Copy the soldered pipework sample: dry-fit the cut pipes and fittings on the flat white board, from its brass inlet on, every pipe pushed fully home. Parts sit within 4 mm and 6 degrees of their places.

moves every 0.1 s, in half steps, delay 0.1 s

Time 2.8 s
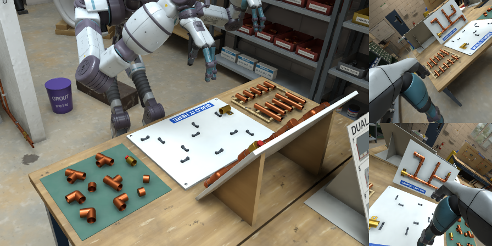C535 R520632528500600500546500411119t521486652i530630654m506630655e422653547 L587640671500600500454500589119t521514652i530370654m506370654e581667772

hold
B501498501
B504494504
B508488509
B513482514
B517476518
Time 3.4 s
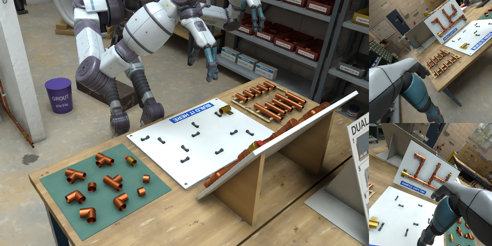C535 R522632527500600499548499412119t521486652i530630654m506630655e422653544 L585641671500600500452500588119t521514652i530370654m506370654e579667771

B520472521
B522469524
B524466526
B525465527
B525464527
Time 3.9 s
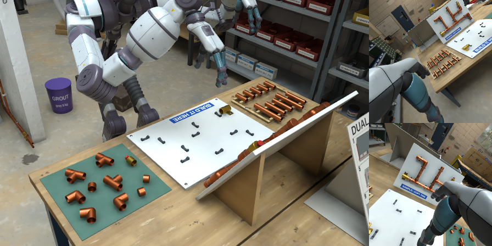C535 R528632518500600500555500416119t521486652i530630654m506630655e427653528 L579640666500600500445500583119t521514652i530370654m506370654e565667767

B525465527
B524467525
B522470523
B518473520
B515478517
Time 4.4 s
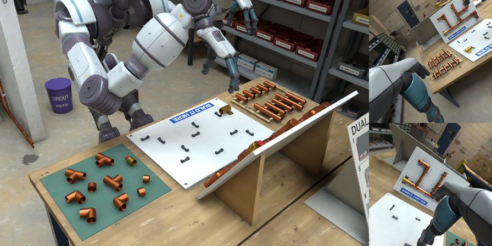C535 R536632508500600500562500422119t521486652i530630654m506630655e435653509 L573640661500600500437500578119t521514652i530370654m506370654e549667759

B511484513
B508489508
hold
hold
hold
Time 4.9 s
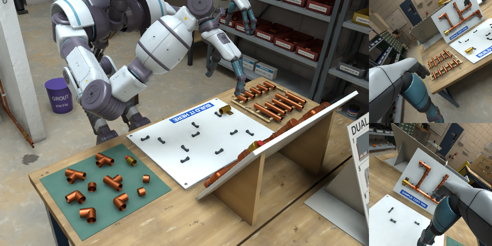C535 R539632505500600500565500424119t521486652i530630654m506630655e439653501 L571640658500600500435500576119t521514652i530370654m506370654e543667756

hold
hold
hold
hold
hold
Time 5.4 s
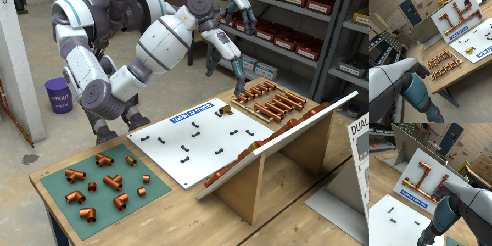C535 R539632505500600500565500424119t521486652i530630654m506630655e439653501 L571640659500600500435500576119t521514652i530370654m506370654e543667756

hold
E498505
E492521
E486538
E485541
hold
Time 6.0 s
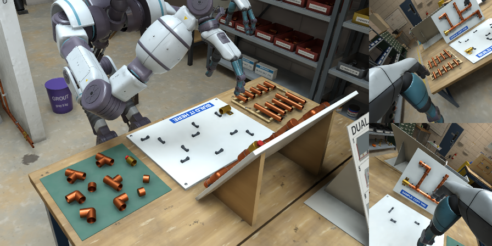C535 R539632505500600500565500424119t521486652i530630654m506630655e439653501 L571640659500600500435500576119t521514652i530370654m506370654e543667756

hold
hold
hold
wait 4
Li498500500m500515500
Li495500500m500548488
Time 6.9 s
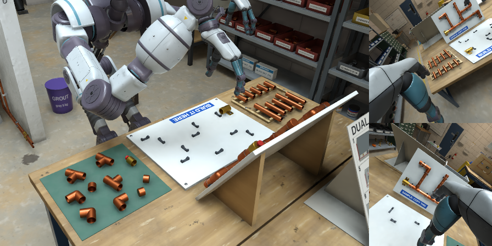C535 R539632505500600500565500424119t521486652i530630654m506630655e439653501 L571640659500600500435500576119t521514652i530370654m506370654e543667756

Li493500499m502569459
Li494500499m503555442
Lm503526454
Lm501506478
Lm500501494
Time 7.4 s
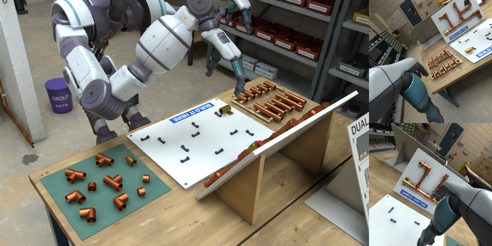C535 R539632505500600500565500424119t521486652i530630654m506630655e439653501 L571640659500600500435500576086t521514652i522371653m508445599e543667756

Lm500500498
hold
Rm500499500
Ri497500500m500482500
Ri494500500m500450485
Ri493500499m502434457
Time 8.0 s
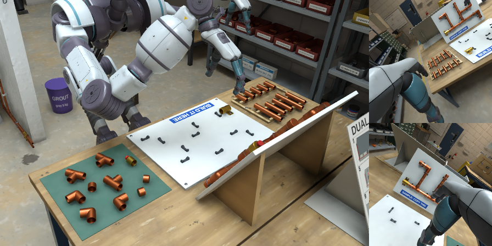C535 R539632505500600500565500424117t521486652i528629654m506619655e439653501 L571640659500600500435500576086t521514652i522371653m509445593e543667756

Ri495500499m503447443
Rm503476456
hold
Rm500499494
hold
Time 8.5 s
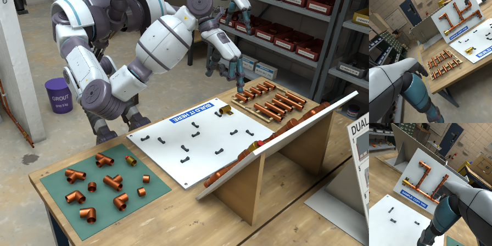C535 R539632505500600500565500424085t521486652i522629653m509555594e439653501 L571640659500600500435500576086t521514652i522371653m509445593e543667756

Ri499498501 Li500502501
R486498504497502503500t500503501i499489502e480480486 L505508488497504500500t500496501i500511502
R462496510495506506500t500507502i500486502e450448466 L510520469494512500500t500493502i500514502
R436492516489508509500t500510501i500485501e421408451 L514534449492520501500t500490501i500514501
R412490523486510514500t500511501i500489500e399376448 L520544433486526501500t500490501i500511500
R398490524483512517500t500510500i500490500e398354460 L526552423483530501500t500489500i500511500
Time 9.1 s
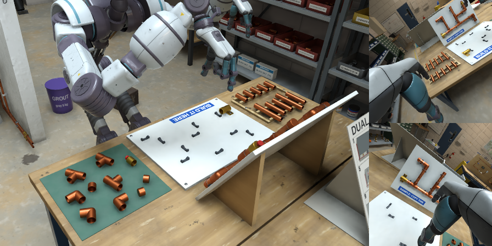C535 R532632507496600495562499422071t522493654i522615655m508555593e430643495 L573644653499600497441502581072t522507654i522385655m509445593e543668756

R394494525482514518500t500510500i500490500e399352474 L532556419482532500500t500490500i500511500
R392502518479510522500t500510500i500489500e407364489 L536554418481532497500t500491500i500511500
R394510507476502525500t500510500i500489500e413382500 L536552418480532496500t500491500i500511500
R402526485481492523500t500509500i501489500e405416500 L538550419478530495500t500491500i500511500
R414540459490480521500t500509500i501489500e393472493 L539548423477530493500t500491500i501510500
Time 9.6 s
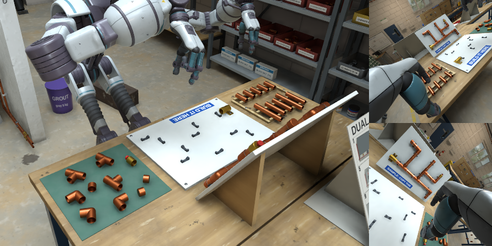C535 R503632511478595476557492418047t522509654i521598655m508555593e404608489 L581658631496599483466515593047t522492654i522402655m509445593e544669754

R425552436501470517500t499509500i500495500e380524487 L542546426478530492500t500491500i501511500
R433554424511466509500t500510500i500496500e364546490 L545540425479530490500t499490500i500506500
R434552420517466504500t500510500 L544534430481530489500t500490500i500505500e533482470
R433548422521466500500t500500499 L542530438482530487500t500489500e534480469
R433544424521468497500t501504499i501493499m500500498 L537522447486530486500t500489500e537472466
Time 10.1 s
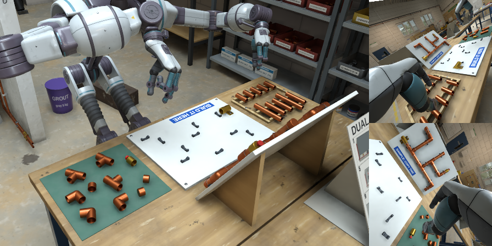C535 R483644495474592470576500435027t521523654i522588655m508555593e372611487 L592669610496594468495532595026t521477654i523415655m509445593e551664749

R433542427521470494500t500502500i500499500m500500499 L528516455493530484500t500496499i501506499m500500499e539450470
R435538434519472493500t500505500 L519512466497528485500t500499499i500501500m500501500e534448476
R440532441516476493500t500501500i500502500m500500501 L507508477503522487500t500499500m500501500e526478472
R446528449516478493500t500503500i500501500 L497508485506520490500t500497500m500500501e520518464
R446530449516478493500 L490508484511520491500e520540452
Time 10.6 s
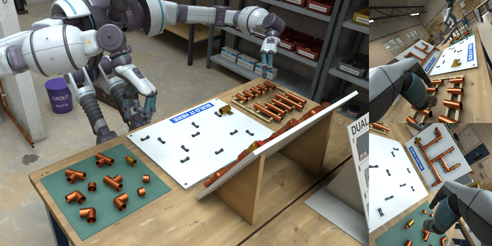C535 R467655478483597480591507458022t522527653i523586655m508555592e340623493 L598673599499593463524536590016t521469653i523419655m509446593e560654741

R433536440518476491500 L481512479515524492500e525548437
R421538432520474488500 L470512474518528492500
R418536433519474487500 L462514473521530491500
R426532439516476487500 L460516473523530491500
R441526452513480490500 L460520473524528494500
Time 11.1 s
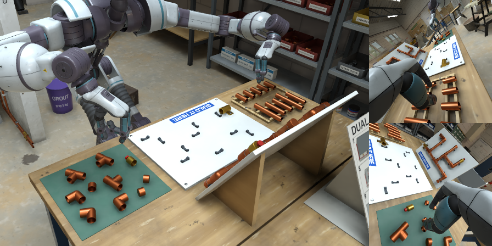C535 R449664463494600493598504481020t522529653i523586655m508555593e321629503 L592676594500597476547522585014t521466653i523418655m509446593e566664725

R460518466509486492500 L458522472524528497500
R482510484 L460522473523526498500
R495504496 L463518476520524498500e518508436
L469516481516520500500e515496452
L478510486510514501500e510496467
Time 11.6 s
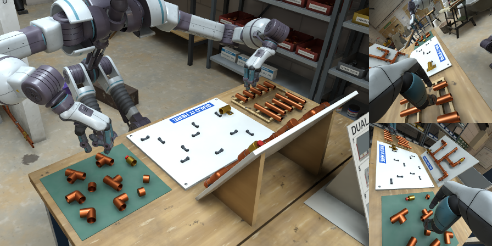C535 R440668456500600500600500492020t522529653i523586655m508555593e315631506 L581682588500600495568503573014t521466653i523418655m509446593e572670706

L488506492
hold
hold
hold
Le505482507
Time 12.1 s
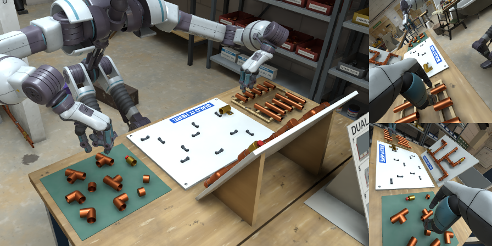C535 R440668456500600500600500491020t522529653i523586655m508555593e315631506 L578683586500600500572500569014t521466653i523418655m509446593e574669702

Le508462515
Le510452519
Le509452518
Le507452519
Le506454518
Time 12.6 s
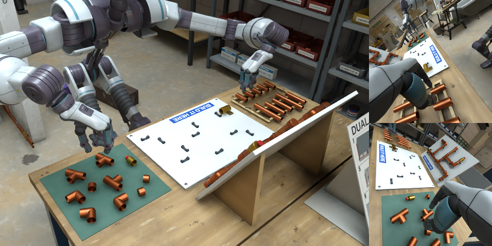C535 R440668456500600500600500491020t522529653i523586655m508555593e315631506 L578683586500600500572500569014t521466653i523418655m509446593e575660705

Le505460512
Le504462511
Le504462511
L502500501e502464513
Le502466510
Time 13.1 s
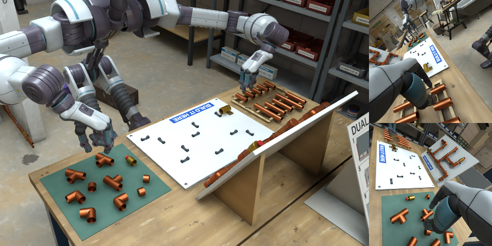C535 R440668456500600500600500491020t522529653i523586655m508555593e315631506 L578683586500600500572500569014t521466653i523418655m509446593e577649708

Le502464507
Le502466507
L500500500e502470504
Le502468504
hold
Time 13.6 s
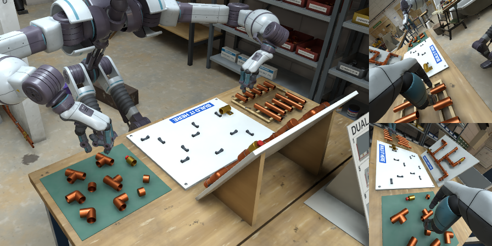C535 R440668456500600500600500491020t522529653i523586655m508555593e315631506 L578683586500600500572500569014t521466653i523418655m509446593e577641710

hold
hold
hold
R497500500500508500500 L489500501
R494500500502516501500 L479502500
R490500502500524500500 L474508499500502500500
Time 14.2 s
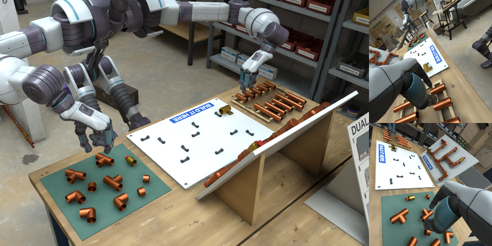C535 R440668456500600500599500489020t522529653i523586655m508555593e315631506 L577683586500600500572500569014t521466653i523418655m509446593e577638711

R489500501500530500500 L480516499
R487500500500534500500 L487526500
R489500501500536500500 L494530500
R487500502498538499500 L500530500e499502502
R487498502498538499500 L500528500
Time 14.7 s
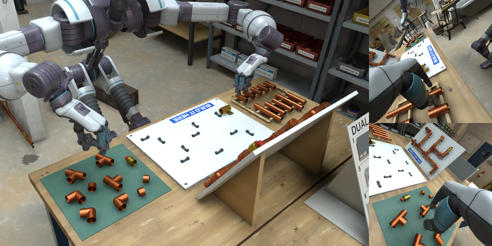C535 R438668456500600501593500463020t522529653i523586655m508555593e310631509 L573688586500600500573500568014t521466653i523418655m509446593e577640711

R487498502500536500500 L500526500
R487502502500536500500 L500524500
R489502501499536502500
R489500501499536502500
R489498501499536502500
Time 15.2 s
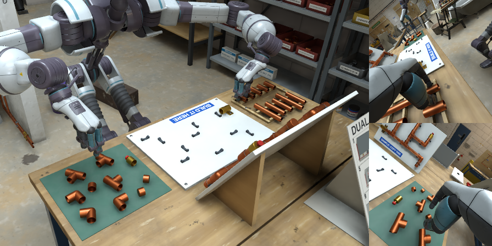C535 R434669457501600500575500433020t522529653i523586655m508555593e307630512 L573694586500600500573500568014t521466653i523418655m509446593e577641712

R487498502500536500500
R489500501500536500500
R489500501499536502500
R489502501499536502500
R487502502500536503500e509494492 Le501500498
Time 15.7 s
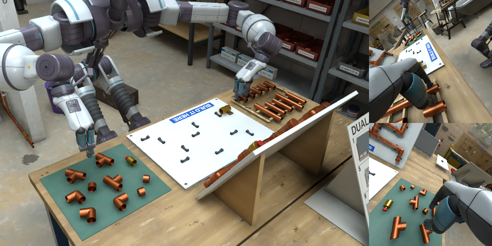C535 R431668457501600500548500413020t522529653i523586655m508555593e307630512 L573694586500600500573500568014t521466653i523418655m509446593e577640712

R487504502500536503500
R489502501499538502500
R489508501500536500500
R487508502502536501500 L500502500
R487510502500536503500
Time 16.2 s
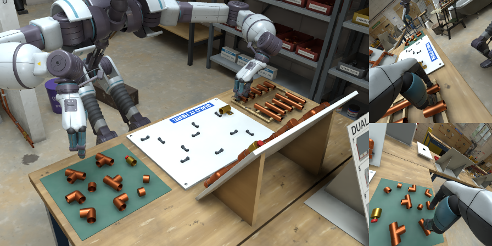C535 R428669457501600500516500401020t522529653i523586655m508555593e310629510 L573694586500600500573500568014t521466653i523418655m509446593e577640712

R489514501500536503500
R489520501500536503500
R489524501500536503500
R489532501500534503500
R490540502502530501500
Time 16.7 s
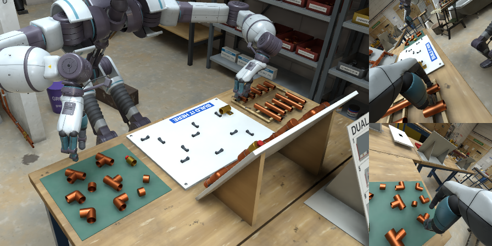C535 R424673458501600500483500401020t522529653i523586655m508555593e315630506 L573694586500600500573500568014t521466653i523418655m509446593e577641712

R493546502502522501500
R496544502499512502500
R499528502499506502500
R500510500500502500500
hold
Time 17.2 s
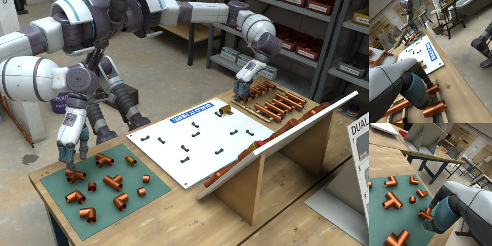C535 R423683458500600500466500406020t522529653i523586655m508555593e318633504 L573694586500600500573500568014t521466653i523418655m509446593e577641712

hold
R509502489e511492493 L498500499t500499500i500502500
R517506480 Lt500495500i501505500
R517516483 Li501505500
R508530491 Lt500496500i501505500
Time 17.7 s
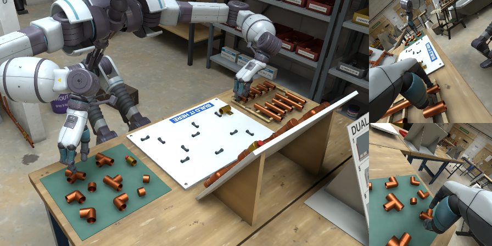C535 R424684456501600500466500406020t522529653i523586655m508555593e320632503 L572694586500600500573500568012t522465653i523420655m509446593e577640712

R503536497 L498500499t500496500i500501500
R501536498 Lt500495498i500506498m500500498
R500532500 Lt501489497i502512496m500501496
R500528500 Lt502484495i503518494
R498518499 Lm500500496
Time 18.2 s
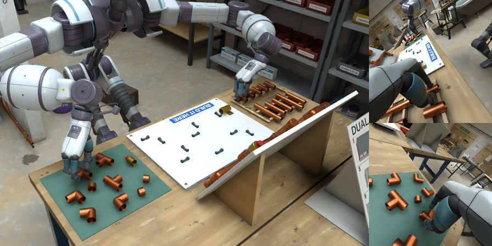C535 R426692455500600500466500406021t522529653i523586655m508555593e321634502 L572694586500600500573500568006t522461653i524424655m509446592e577641711

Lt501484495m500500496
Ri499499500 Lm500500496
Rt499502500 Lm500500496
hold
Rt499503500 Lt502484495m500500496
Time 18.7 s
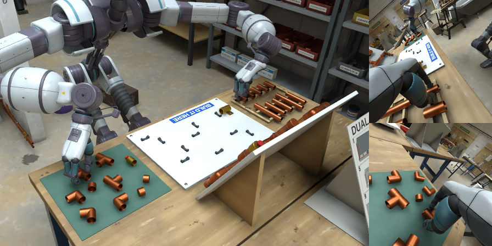C535 R426695455501600500466500406022t522528654i522587655m509555593e321635502 L572694586500600500573500568005t521460653i524424654m509446585e577641711

R500496500t499503499 L500494500
R500478500 L500476500m500500496
R500460500501502498500 L497456497500496500500
R502450504501510498500t500499500 L491444489499486502500
R503452508500518500500 L483444480499476502500t503484495m500498499
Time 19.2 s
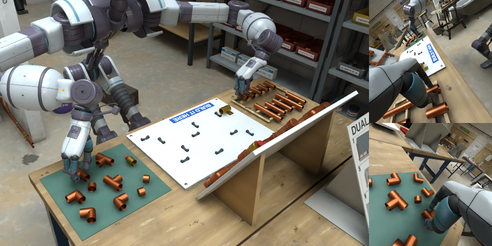C535 R426689455501600500465501406019t521531653i522587655m509555593e322634502 L572688585500600500571500570005t521460653i524424654m509446580e577639712

R508468509499526502500 L478460473497468503500e499482504
R509486511502532501500 L473476469497464503500
R508498512502532501500e538496480 L473486469497462503500
R507502511502526501500 L472490468497464503500
R503500508499520502500 L472492468496464505500
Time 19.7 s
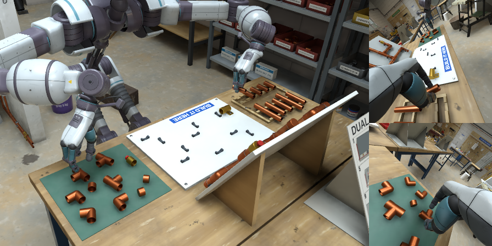C535 R427683457502600500445501417020t521530653i522587655m509555593e328633498 L566680579498600499550502587006t522460653i524424654m509444579e577636713

R503500505499516502500 L472494468496462505500
R503500503 L473496469499462504500
L473498469499464504500
R500500500502500501500 L472500468497464503500
L473502469497462503500
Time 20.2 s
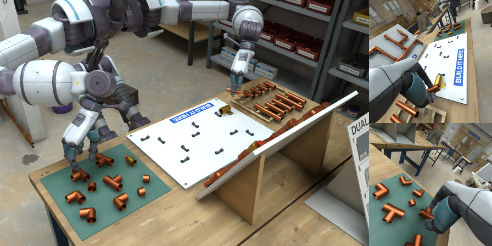C535 R428683458501600499436500424020t521530653i522587655m509555593e332633496 L559678570495600497518504598006t522460653i524424654m509444579e578636711

L473502469499462504500e507496477
L473500469499464504500e509496471
L473500469499464504500e509498465
L473504469500464506500e509502458
L472502468500464506500
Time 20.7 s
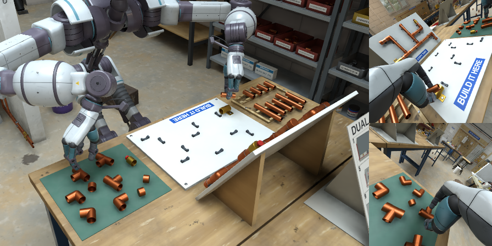C535 R428684459501600500435500424020t521530653i522587655m509555593e332634496 L552679562492600494484504599006t522460653i524424654m509444579e580636704

L472506468502462504500
L473506469500462503500
L473508469500464503500
L473512469502464504500
L473518469502466507500e506506431
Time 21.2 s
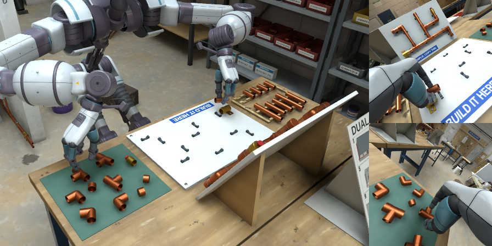C535 R428683458501600500435500424020t521530653i522587655m509555593e332633496 L545680554490599492451502587006t522460653i524424654m509444579e582637690

L478530473502470504500
L483538480503476503500
L489540491502488501500
L497536497500496500500
L500522500
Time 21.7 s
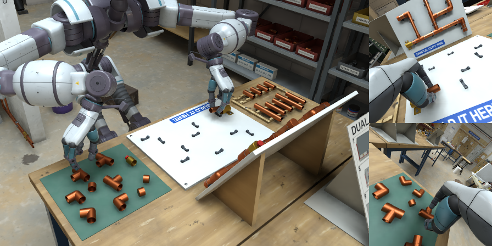C535 R428683458501600500435500424020t521530653i522587655m509555593e332634496 L540688548488599491432499573006t522460653i524424654m509444579e583641676

hold
hold
R500500497
R502500488500504500500 L497502503503500497500
R504502480500506500500 L499506504504500495500
